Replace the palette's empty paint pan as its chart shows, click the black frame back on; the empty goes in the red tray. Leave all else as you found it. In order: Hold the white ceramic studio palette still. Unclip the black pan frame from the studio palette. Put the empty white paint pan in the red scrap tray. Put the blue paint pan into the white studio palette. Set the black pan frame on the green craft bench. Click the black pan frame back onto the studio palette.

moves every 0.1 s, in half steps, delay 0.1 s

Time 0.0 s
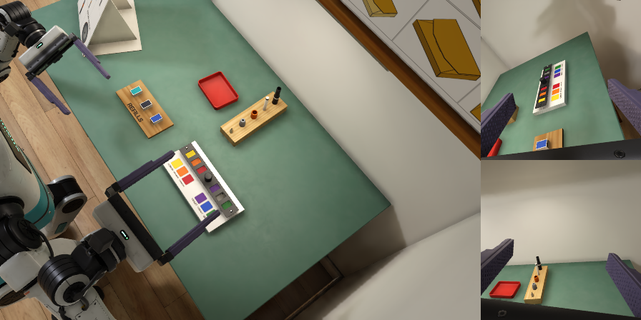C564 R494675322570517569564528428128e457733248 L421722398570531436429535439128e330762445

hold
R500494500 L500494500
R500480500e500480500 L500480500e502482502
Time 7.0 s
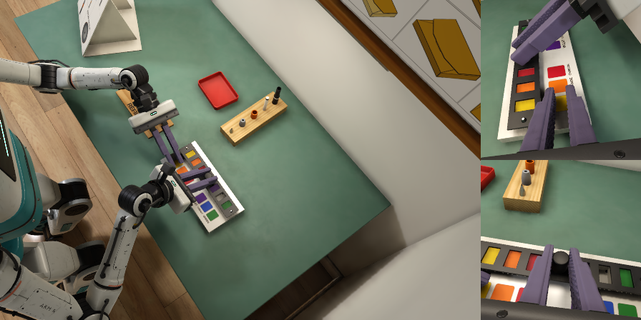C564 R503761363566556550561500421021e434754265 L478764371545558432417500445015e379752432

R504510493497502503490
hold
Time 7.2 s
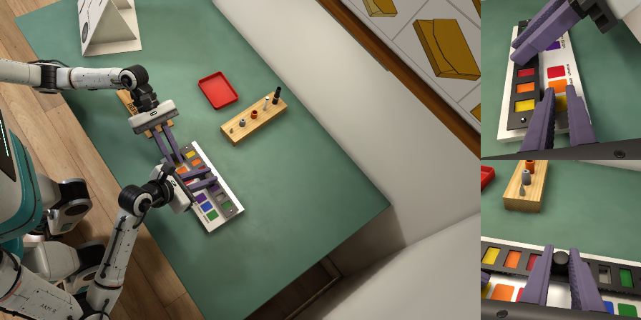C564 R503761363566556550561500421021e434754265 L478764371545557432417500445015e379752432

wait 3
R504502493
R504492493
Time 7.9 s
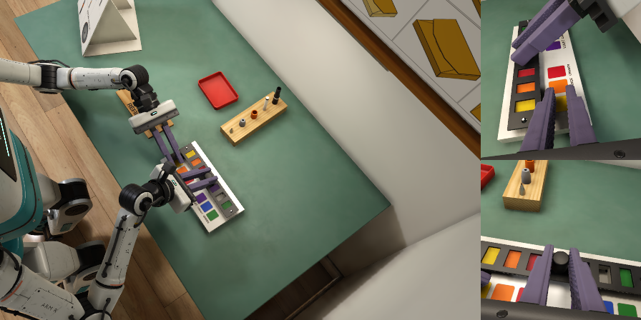C564 R503760362565557550560500420021e435754265 L478764371545557432417500445015e379753432

R519470479
R532474463500504500500 L500514500
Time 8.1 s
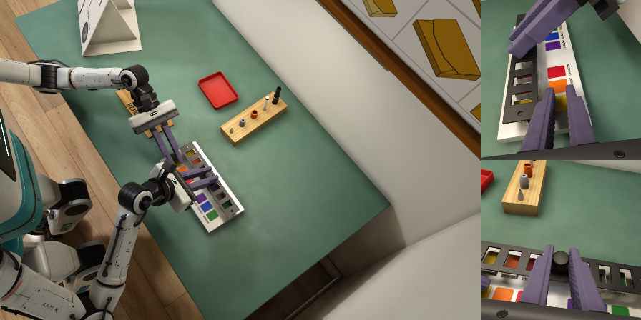C564 R504756361565558549560500420021e436753266 L478764371545557432417500445015e379752432

R546478445500506500500 L509500494
R559480430498508500500e511476460 L523482484503500503529
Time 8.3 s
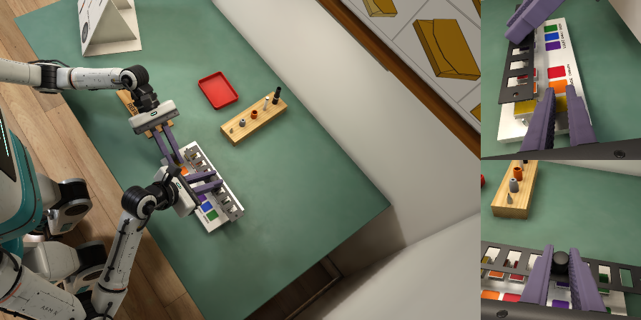C564 R508754356566558548559500419021e438751264 L478764370545558432417500445015e379752432

R562482420499510502500e506476459 L547468465502498501500
R560484419500510500500e501472456 L566466452
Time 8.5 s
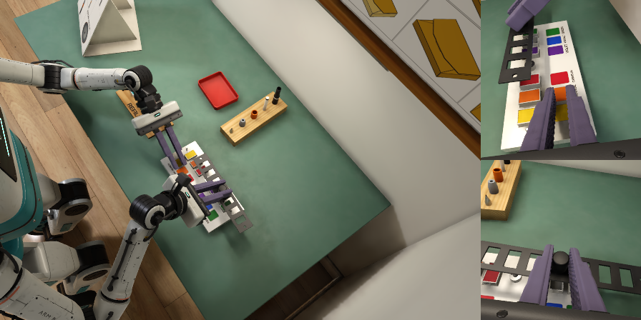C564 R515752348567558545556500417021e439748259 L482761368545559433417500445015e383751431

R556486418500510500500e498470453 L575474446500496500500
R553486415500508500500e494472452 L577482445
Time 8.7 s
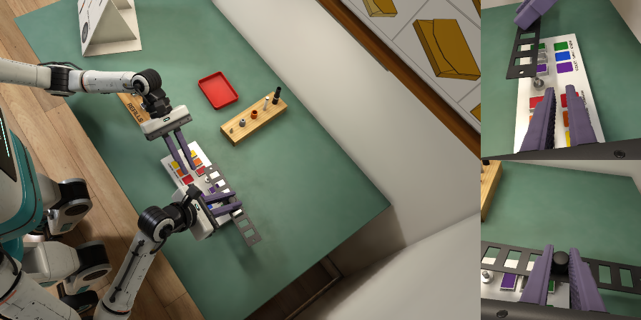C564 R521750339569558543553500415021e439745254 L489758362545559433417500444020e390747427

R550482413500508498500e493468448 L579488445
R545480416500508498500e495450437 L577490446500496498500
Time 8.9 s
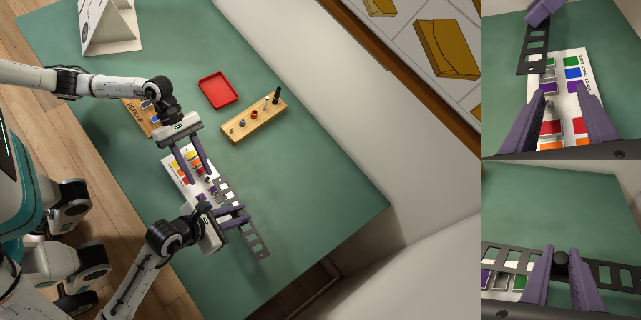C564 R526748329570558541551500414021e438742249 L498756356545559433418499443044e397743421

R532484432500506498500e495452446 L560496458
R521488451501504498500 L541502473
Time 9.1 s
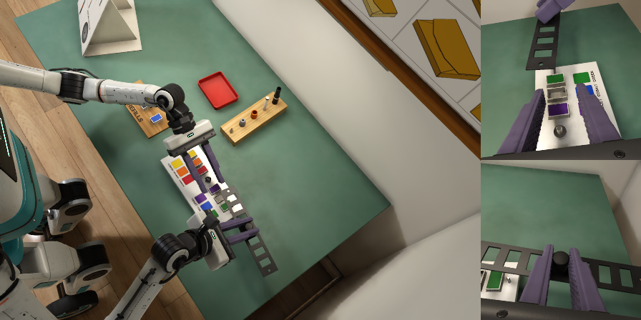C564 R531746320572558539548500412021e438737242 L506755350546559434418499443044e404738415

R511494477 L522504488
L507502496
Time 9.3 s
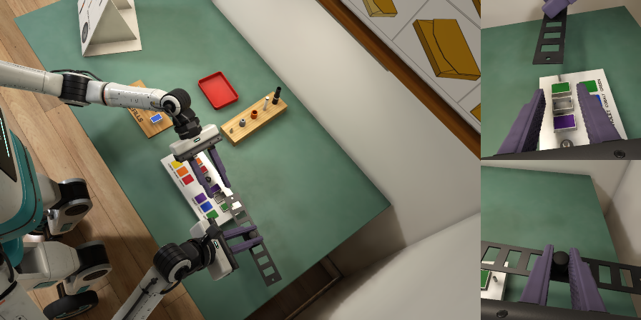C564 R533745316572557539547500412021e437733238 L509756348546559434418499442044e407735411

hold
hold
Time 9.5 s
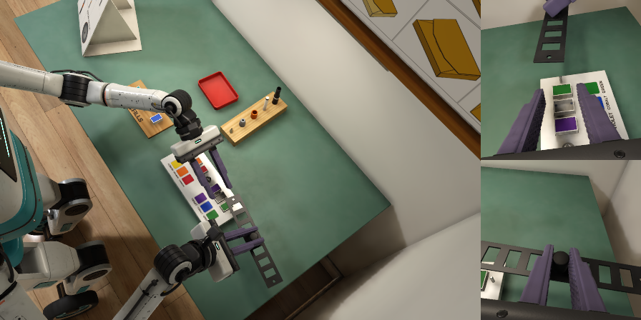C564 R533745316573557538547500412021e437733238 L510756347547559434418500442044e408735411

hold
L505518495
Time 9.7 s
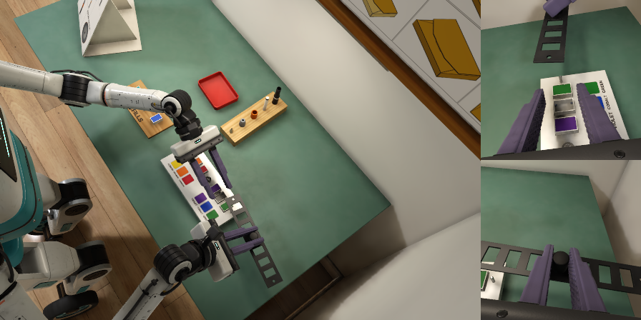C564 R533745316573557538547500412021e437733238 L510756348547559434419500442044e408735411

L509536487502500500500
R500500500 L507538488
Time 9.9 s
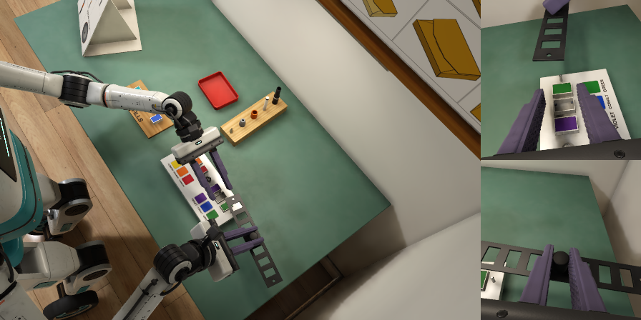C564 R533745316573557538547500412021e437733238 L510759347547559434419500442044e408735410

L503526495
L500514500
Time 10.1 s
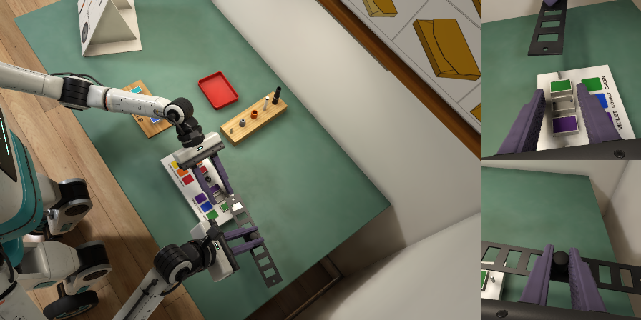C564 R533745316573557538547500412021e437733238 L511762346547559434418500442044e408735409

hold
hold
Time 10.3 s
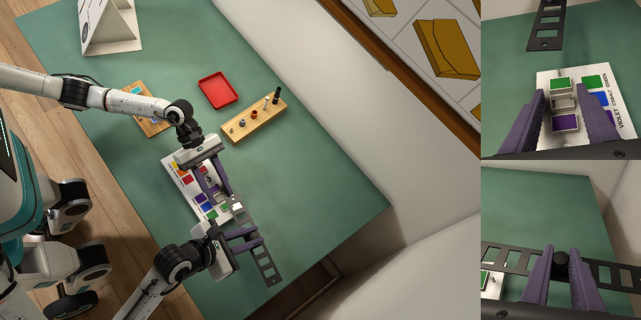C564 R533745316573557538547500412021e437733238 L511764346547559434418500442044e408736408

L500500502500500500482
hold
hold
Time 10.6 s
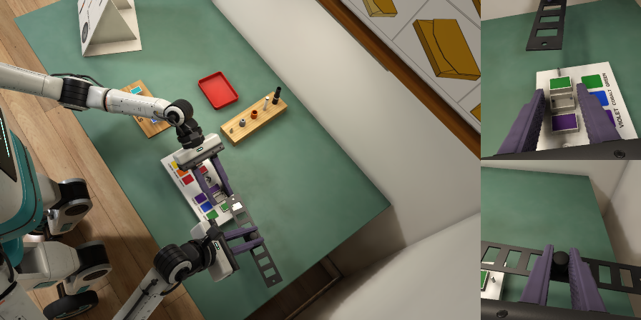C564 R533745316573557538547500412021e437733238 L511764346547559434418500442044e407736408

hold
hold
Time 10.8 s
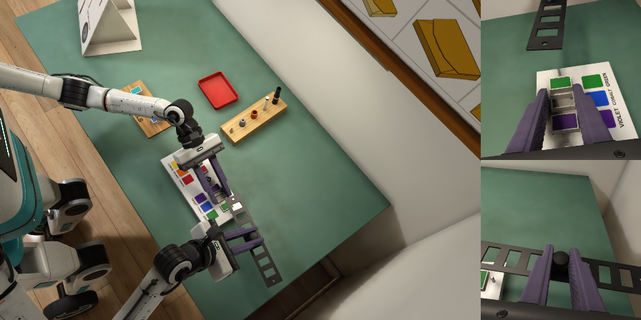C564 R533745316573557538547500412021e437733238 L511763346547559434418500442031e407736408

hold
hold
L500500500500500500494
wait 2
L500484500
